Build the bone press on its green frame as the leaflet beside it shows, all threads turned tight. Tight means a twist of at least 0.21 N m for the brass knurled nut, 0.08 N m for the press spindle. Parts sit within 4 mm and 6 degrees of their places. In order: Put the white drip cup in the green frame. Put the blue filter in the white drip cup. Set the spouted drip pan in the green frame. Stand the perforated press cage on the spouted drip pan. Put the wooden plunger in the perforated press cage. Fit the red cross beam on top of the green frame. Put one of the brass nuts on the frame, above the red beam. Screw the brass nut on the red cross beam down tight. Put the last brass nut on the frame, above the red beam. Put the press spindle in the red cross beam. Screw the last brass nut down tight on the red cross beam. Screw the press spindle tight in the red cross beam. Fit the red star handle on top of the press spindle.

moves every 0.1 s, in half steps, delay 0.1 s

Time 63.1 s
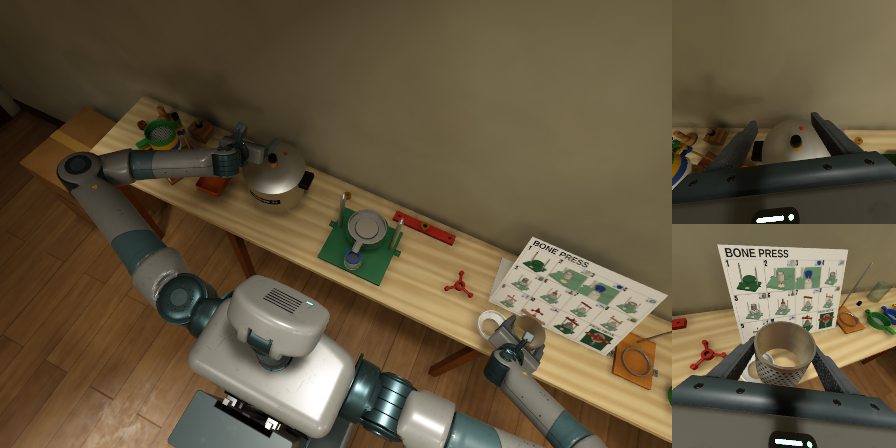C563 R655802325561562550565498424097e637721223 L451766467522557579596500473099e355718392

R396530632504480500500e482746551
R383528634504480500500
R362526642503478499500
R341524647503478499500
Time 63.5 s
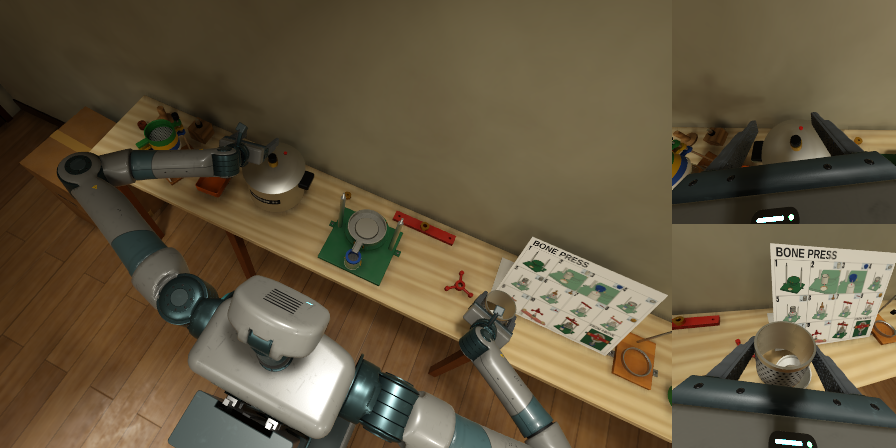C563 R638808347555561557573499431097e633761233 L451766466522557579596500473099e355718391

R315516650504476500500
R293506646504476500500
R276494635504474500500
R268482620504474500500e384622693
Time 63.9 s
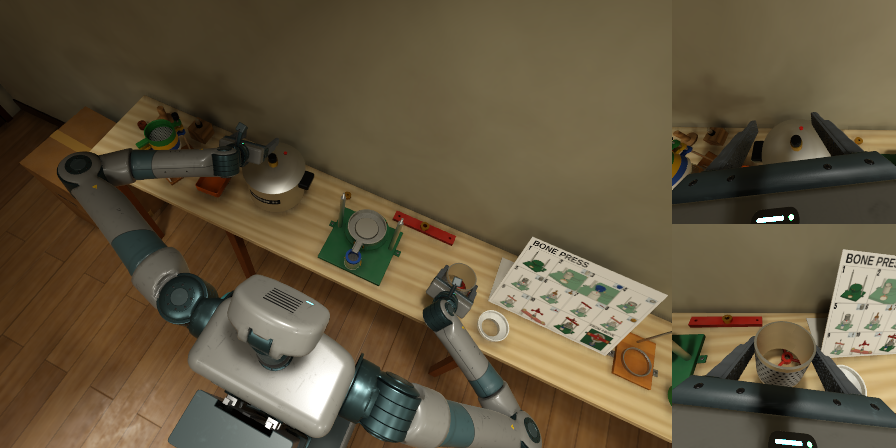C563 R608811371547560564581499441097e621790263 L451766467522557579596500473099e355718391

R268472601504474502500e377596683
R275464584504474502500e375574670
R286456565504474502500e378552654
R298452548504474502500
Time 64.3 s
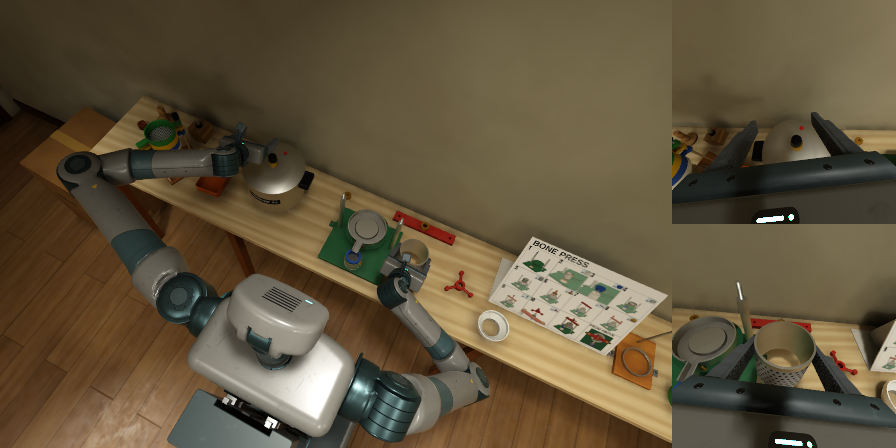C563 R571807388538559571588500453097e600804292 L451766467522557579596500473099e355718391

R316450535504474500500
R336450527504474500500
R377454524506472501500
R421460530507472499500
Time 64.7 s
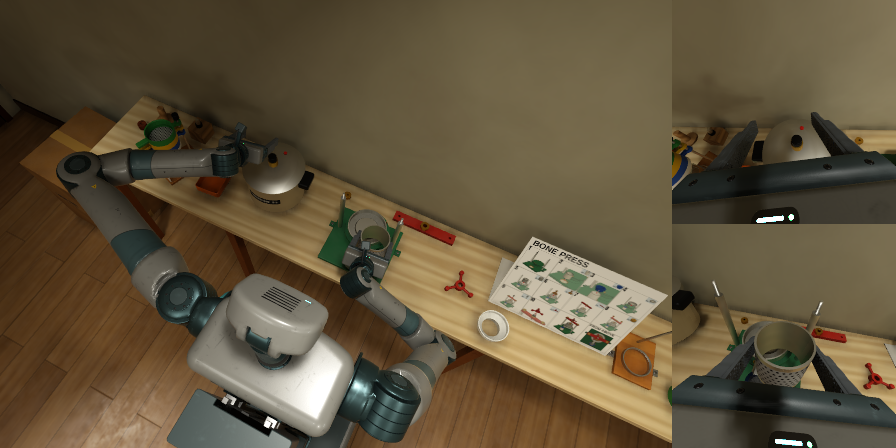C563 R541800395527558577594501467097e584807310 L451766467522557579596500473099e355718391

R476478549510472498500
R517498570511474496500e554474489
R547518599511476496500e570468476
R559534616511478496500e566468479
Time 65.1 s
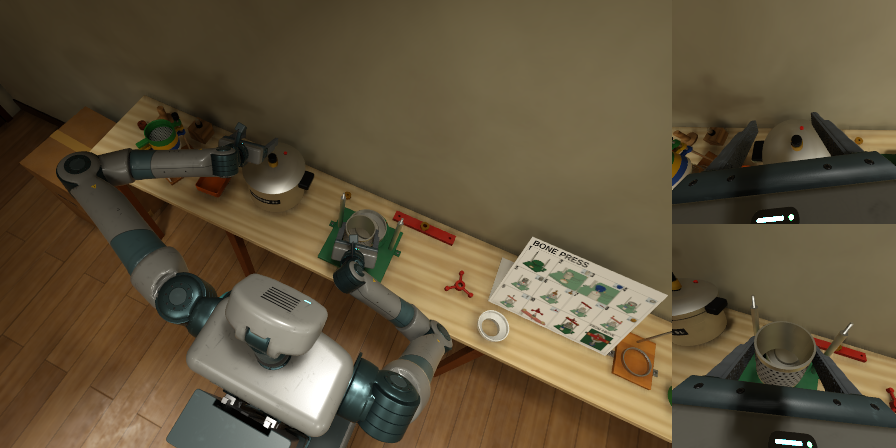C563 R536797404516554583598500481097e590803310 L451766467522557579596500473099e355718392

R553550601511482496500
R539560570
R522550533
hold
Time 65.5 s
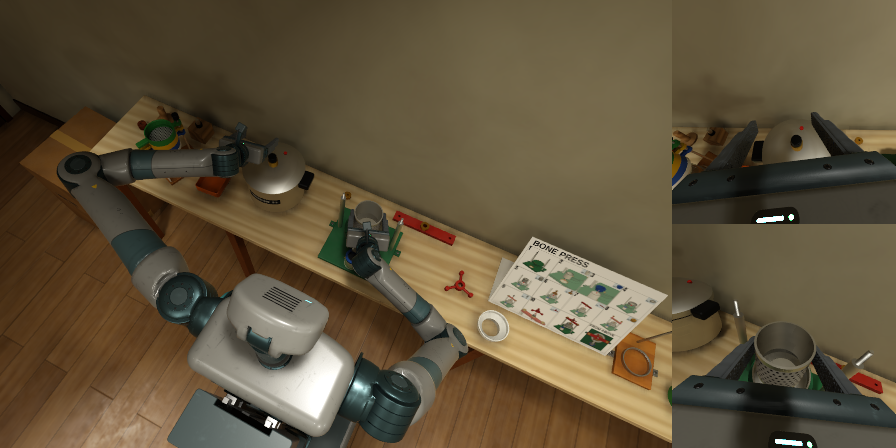C563 R543806420509549587600499491097e596801307 L451766467522557579596500473099e355718391

R507510499
hold
hold
hold
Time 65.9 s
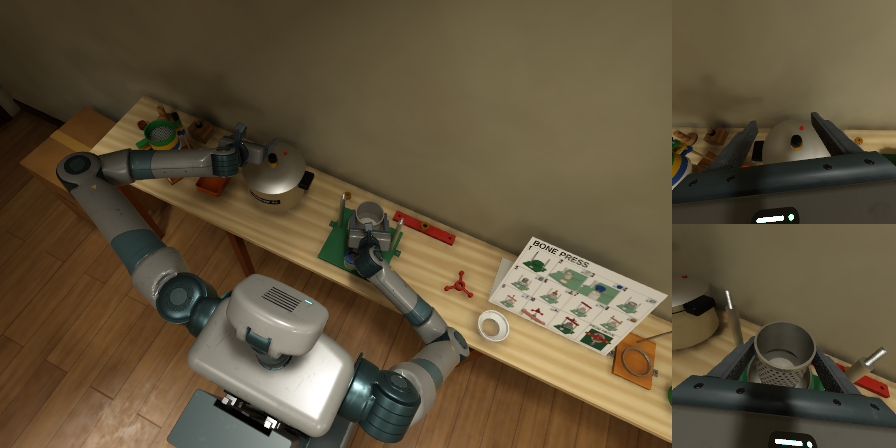C563 R544808421508549587600499491097e597801306 L451766467522557579596500473099e355718391

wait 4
R504498497
hold
hold
hold
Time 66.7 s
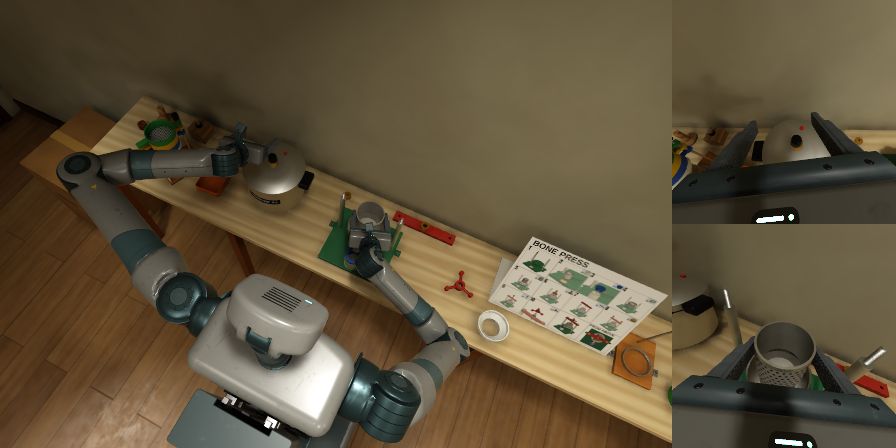C563 R544808421508549587600499491097e597801306 L451766467522557579596500473099e355718391

R500506496
R501514494498500499500
R501522494
R502522496
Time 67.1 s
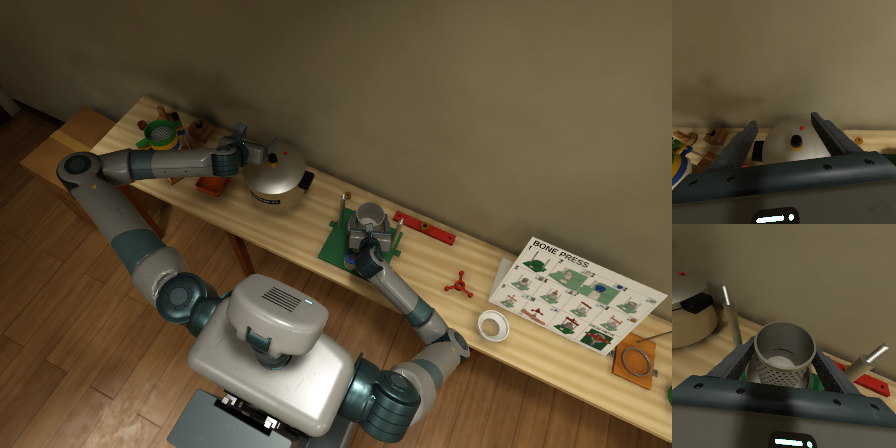C563 R544810420509550586600499491097e597801305 L451766467522557579596500473099e355718391

R500524496
R500524496
R500524496
R501522498
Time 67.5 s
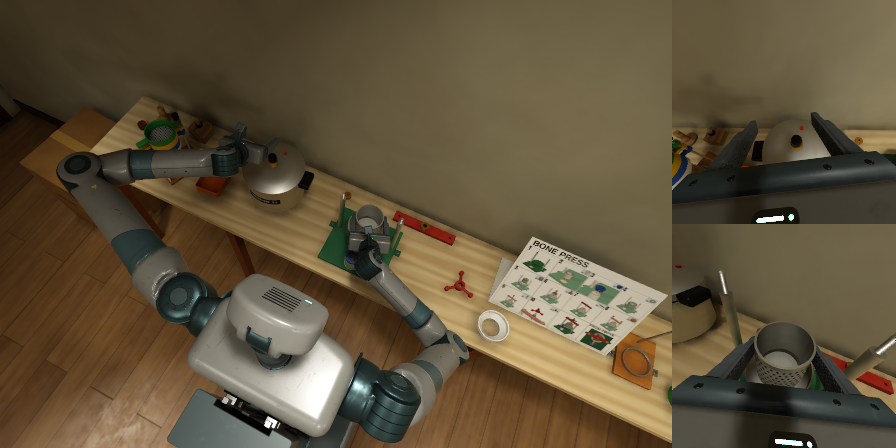C563 R544815420509550586600499491097e596803303 L451766467522557579596500473099e355718391

R501514498
hold
hold
hold
